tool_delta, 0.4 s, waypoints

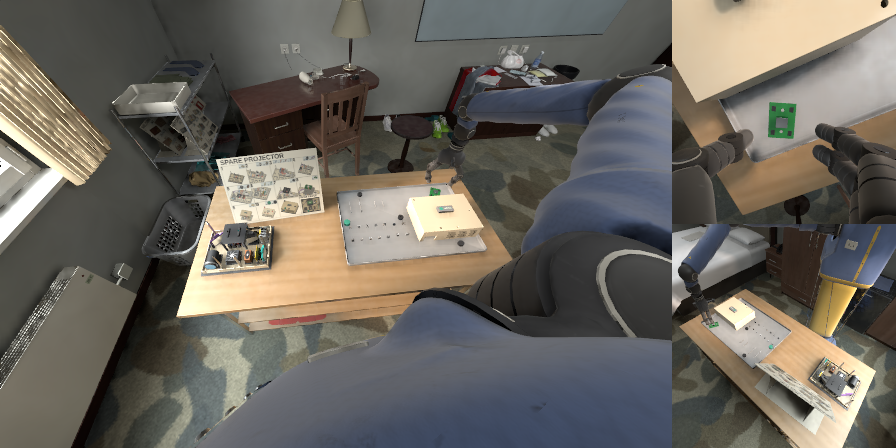R 510 754 837, 0 100 0, -94 0 35, 79, tips 0 -52 176, 15 50 178, -15 50 178. Base. Head -26 53. Camera 1645, 0 80 60, 100 0 0

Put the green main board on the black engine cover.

R501499504500500500501t500499500i500500500m500500500 B500500500
